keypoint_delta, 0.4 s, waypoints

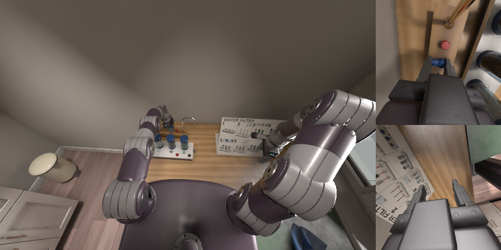R 389 658 287, 0 100 0, -28 0 -96, 68. L -131 869 597, 20 98 -2, -9 0 -100, 32. Base. Camera 938, 0 81 59, 100 0 0

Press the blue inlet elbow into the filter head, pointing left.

R500500500 L476429477516499532480499509 B500500500
